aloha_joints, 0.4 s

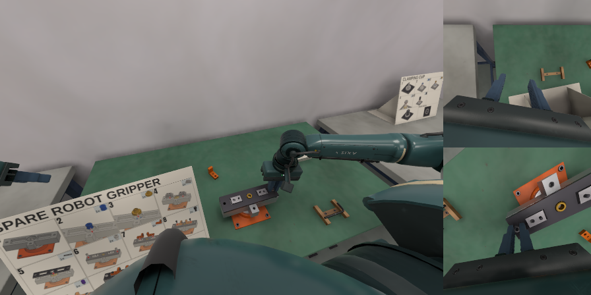R joints 71 73 -91 127 -106 78 -108, 333 -288 953, 0 1 -100, 28 96 1, 12. L joints 107 85 -104 114 -93 63 13, 467 376 1104, 47 -15 -87, -30 -95 1, 48. Torso joints 488. Base. Head -17 43. Camera 109 -24 1422, 70 -22 -68, -29 -96 0
[1.865, 1.477, -1.811, 1.987, -1.630, 1.103, 0.232, 0.43, 1.241, 1.281, -1.591, 2.221, -1.850, 1.357, -1.892, 0.11, 0.488, 0.000, 0.000, 0.000, -0.299, 0.749]

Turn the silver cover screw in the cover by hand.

[1.865, 1.477, -1.811, 1.987, -1.630, 1.103, 0.232, 0.43, 1.180, 1.280, -1.524, 2.222, -1.859, 1.375, -1.038, 0.00, 0.489, 0.000, 0.000, 0.000, -0.298, 0.749]
